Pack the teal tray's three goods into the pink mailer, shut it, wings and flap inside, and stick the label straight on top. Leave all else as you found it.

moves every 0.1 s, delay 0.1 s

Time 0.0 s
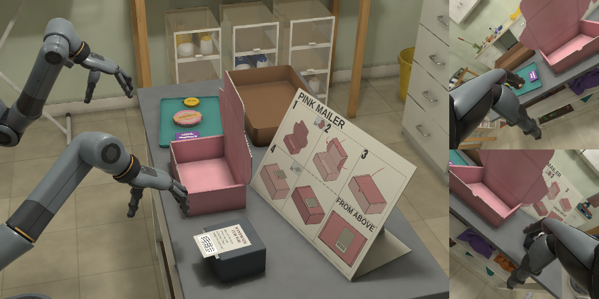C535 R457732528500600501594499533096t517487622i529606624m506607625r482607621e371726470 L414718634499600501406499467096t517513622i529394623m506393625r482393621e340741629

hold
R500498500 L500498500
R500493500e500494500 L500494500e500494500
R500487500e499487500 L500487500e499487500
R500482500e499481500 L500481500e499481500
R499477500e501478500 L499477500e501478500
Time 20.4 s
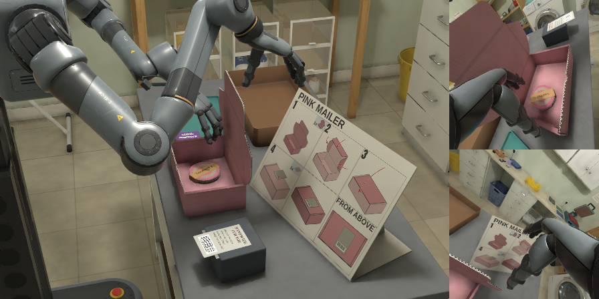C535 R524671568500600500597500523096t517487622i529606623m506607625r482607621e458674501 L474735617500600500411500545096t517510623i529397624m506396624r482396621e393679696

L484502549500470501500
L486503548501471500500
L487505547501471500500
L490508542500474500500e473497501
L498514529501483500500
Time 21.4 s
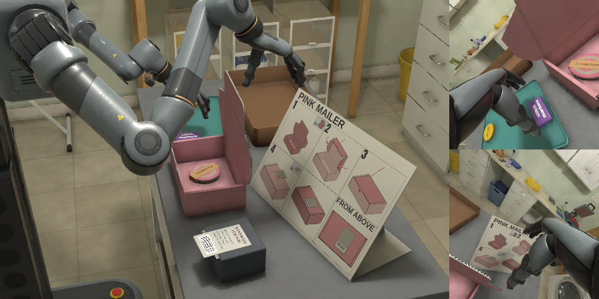C535 R524671568500600500597500523096t517487622i529606623m506607625r482607621e458675501 L468741646500600500401500487096t517510623i529397624m506396624r482396621e373679697

L500502500
L501513500
L501523501
L501528501
L500527500500501500500
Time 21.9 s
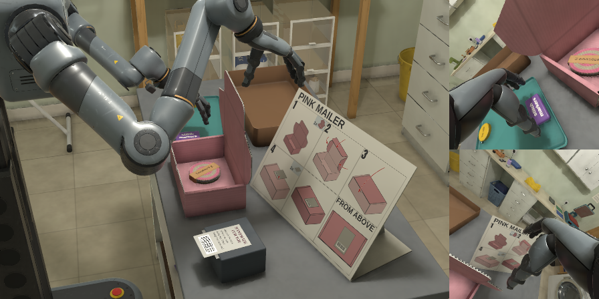C535 R524671568500600500597500523096t517487622i529606623m506607625r482607621e458675501 L468749647499600500401499487096t517510623i529397624m506396624r482396621e372682695

L500523500
L500518501
L500516500
L500515499e501504496
L500509499e502502498
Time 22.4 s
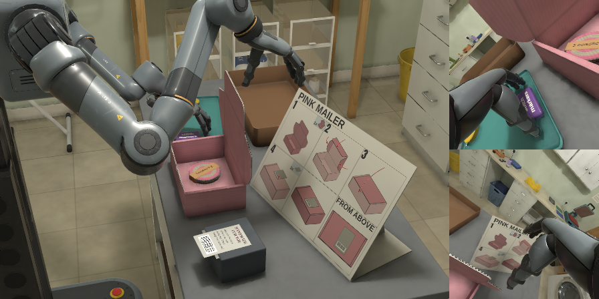C535 R524671568500600500597500523096t517487622i529606623m506607625r482607621e458674501 L468760647499600500401499488096t517510623i529397624m506396624r482396621e373685691

hold
hold
Lt500494501i500505501m500504501r500502500
Lt500489501i499510501m500509501r501508500
Lt500486500i499513500m500512500r501511500
Lt500489500i499510500m500512500r501511500
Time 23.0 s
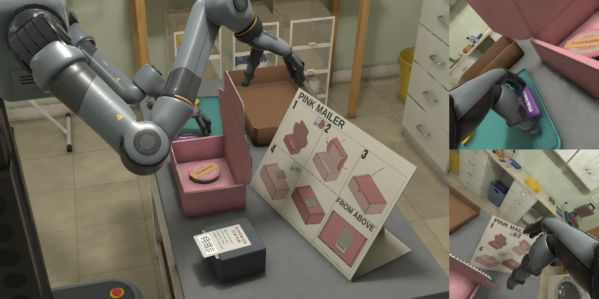C535 R524671568500600500597500523096t517487622i529606623m506607625r482607621e458674501 L469760647500600500401500488082t517501624i528405625m506400625r483402621e373685691

Lt500495500i499509500m500512500r501511500
Li500501500m500499500r500505500
Lt501490500i500504500m500498500
Lt501483500i500506500m500498500
Lt501483500i499508500m500501500r500502500
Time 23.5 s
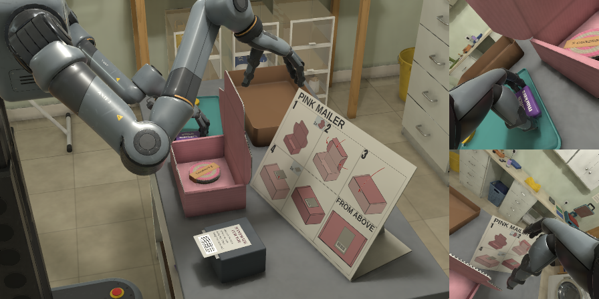C535 R524671568500600500597500523096t517487622i529606623m506607625r482607621e458674501 L468760647500600500401500488071t517496623i528409625m506408624r484412621e373685691

Lt501484500i499511501m500504501
hold
Li499512500m500504500
hold
L500499500
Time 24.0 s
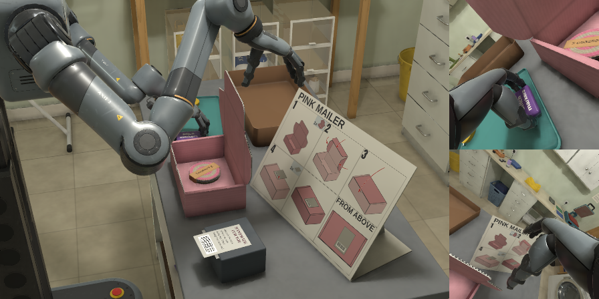C535 R524671568500600500597500523096t517487622i529606623m506607625r482607621e458675501 L468760647500600500401500488070t516495624i528409625m506408624r484412621e373685691

L500489500
L500477501
L500467501
L500463498500501500500
L504462488500509500500e511484514
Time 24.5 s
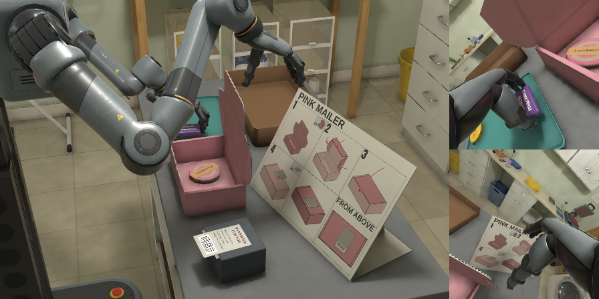C535 R524671568500600500597500523096t517487622i529606623m506607625r482607621e458674501 L468749647500600500401500488070t516495624i528409624m506408624r484412621e372681695

L507466478500518500500e520483515
L509476471500525500500
L510487466500528500500t502484499r500502500
L510493464500530500500
L510496463500530500500
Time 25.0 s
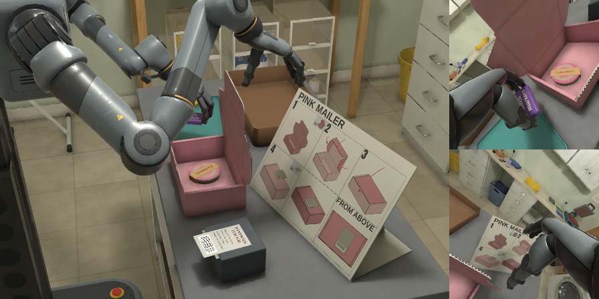C535 R524671568500600500597500523096t517487622i529606623m506607625r482607621e458675501 L473736633500600500404500528070t516495623i528409624m506408624r484413621e386675700

L510497463500530500500
L510498464499530500500
L511497464499530500500
L511496464499530500500
L510493465500529500500
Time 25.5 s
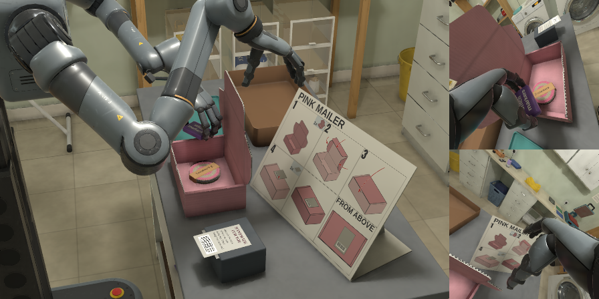C535 R524671568500600500597500523096t517487622i529606623m506607625r482607621e458675501 L478735615500600501430499571070t516495623i528409624m506408624r484413621e404670699

L509488468500526500500
L506482479499516500500
L502479491499507500500
L500485498
L500494501
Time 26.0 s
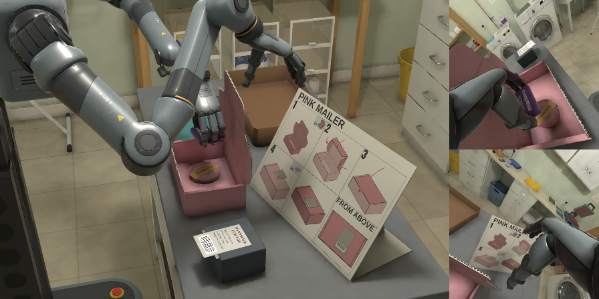C535 R524671568500600500597500523096t517487622i529606623m506607625r482607621e458675501 L482727601500600500462500592070t516495623i528409624m506408624r484413621e422662694

hold
hold
hold
Lt503484500
L499507500
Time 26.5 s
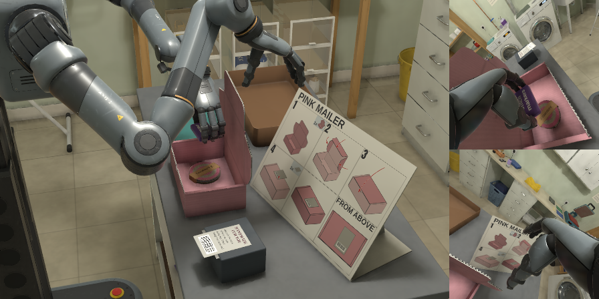C535 R524671568500600500597500523096t517487622i529606623m506607625r482607621e458675501 L482726602500600500461500592070t516495623i528409624m506408624r484413621e422661694

L500519500
L500529500500499500500
L500534500
L500535500
L500534499
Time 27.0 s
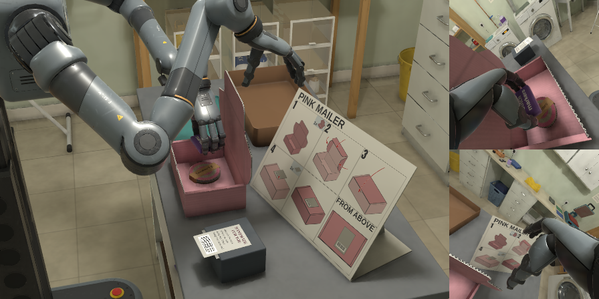C535 R524671568500600500597500523096t517487622i529606623m506607625r482607621e458675501 L482740602499600500460500592070t518495623i528409624m506408624r484413621e421669691

L499531500t500483500
L499525500
L499519500
L500515500
L500509500
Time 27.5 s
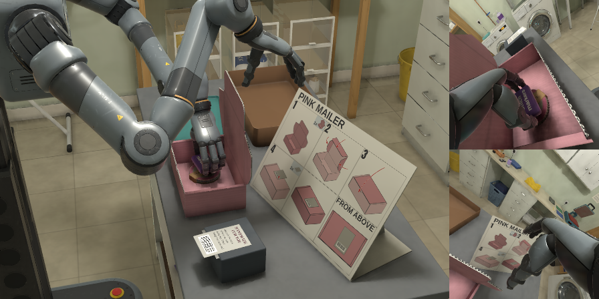C535 R524671568500600500597500523096t517487622i529606623m506607625r482607621e458675501 L482754602499600500460500592070t516495624i528409624m506408624r484413621e420674687

L500504500
hold
hold
hold
L500501500
L500502500t502488500i499508500m500502500
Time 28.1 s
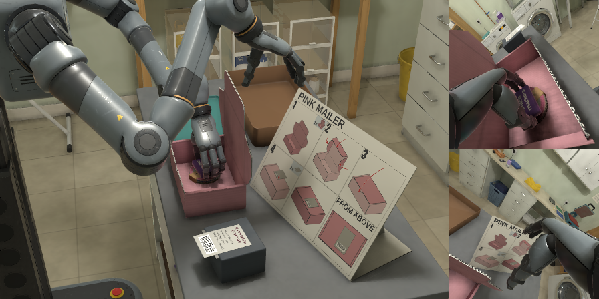C535 R524671568500600500597500523096t517487622i529606623m506607625r482607621e458675501 L482756602500600500460500592070t516495624i528409624m506408624r484413621e420675686

L500502500t501496500i500503500m500501500r500501500
Lt500501500i500499500m500499500r500499500
Li500499500m500498500r500498500
Lt500501500i500498500m500497500r500497500
Lt500502500i500498500m500497500r500497500
Lt500506500i500495500m500494500r499493500
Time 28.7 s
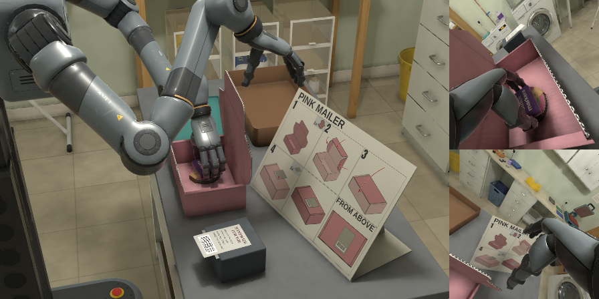C535 R524671568500600500597500523096t517487622i529606623m506607625r482607621e458675501 L482756602500600500460500592075t517498623i528407624m506406624r484411621e420675686

Lt500508500m500496500r499492500
Lt500505500m500498500
Lt500501500
L500497500
L500486500e503491506
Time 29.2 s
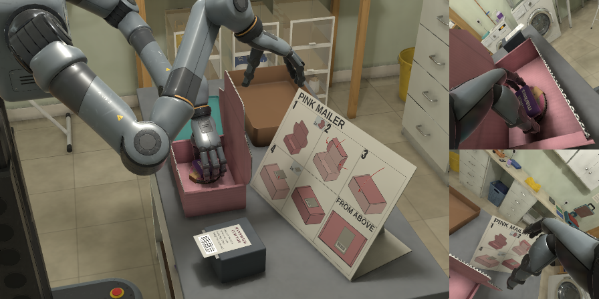C535 R524671568500600500597500523096t517487622i529606623m506607625r482607621e458675501 L482756602500600500460500592086t517505623i528403624m506402624r483403621e420675686

L500472501t500497500i500504500m500504500r500502500
L499463500t500495500i499506500m500506500r500504500
L497461502500501500500t500499500i500502500m500501500r500505500
L494468515500508500500t500494501i500504501m500502501
L490478531501516501500t500498500i500501500r500501500
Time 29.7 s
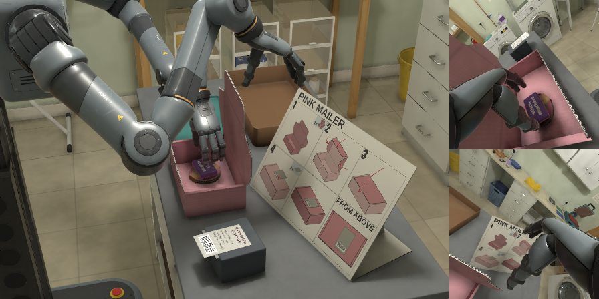C535 R524671568500600500597500523096t517487622i529606623m506607625r482607621e458675501 L481740603500600500462500593078t517501624i528407624m506406624r483407621e420665694

L491489545501522501500t500496500i500503500r500501500
L494498552500525501500t500493500i500505500m500503499
L495500555500526501500t500501500i500499500m500501500
L495500555500527501500
L495500554500527501500
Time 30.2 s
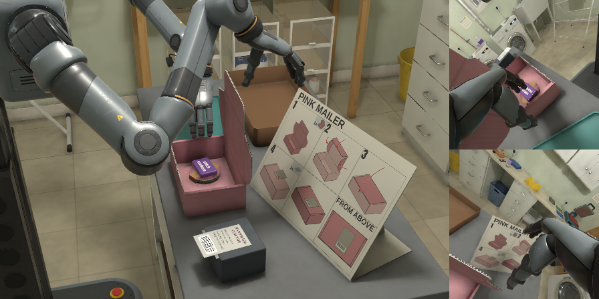C535 R524671568500600500597500523096t517487622i529606623m506607625r482607621e458675501 L477735629500600501505499600070t517496624i528410625m506408625r483408621e417652702

L494501554500527501500
L494501555500527501500
L495501554500527501500
L495501555501527500500
L495501555501527500500e505495499
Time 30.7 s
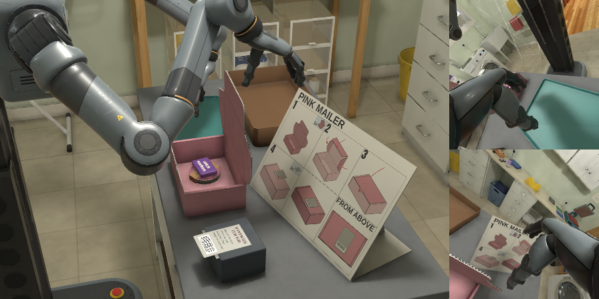C535 R524671568500600500597500523096t517487622i529606623m506607625r482607621e458675501 L473735658500600499553500585073t517498624i528408625m506408625r483408621e415650703

L494501556501527501500e505494499
L494501555501527501500e503496499
L495501555501527500500e503497499
L495501555501527500500
L496503553501525500500
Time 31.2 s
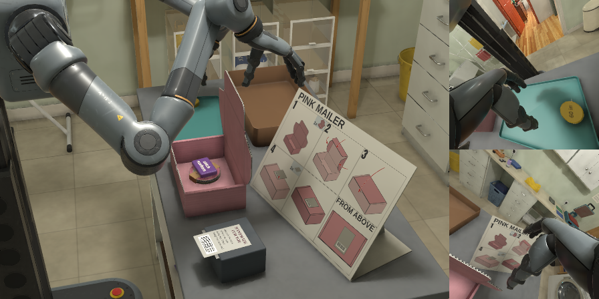C535 R524671568500600500597500523096t517487622i529606623m506607625r482607621e458674501 L470735684501600499585500553073t517498624i528408625m506408625r483408621e416648703

L498506547501522501500
L504512531501515501500
L509516514501507500500
L507511505
hold
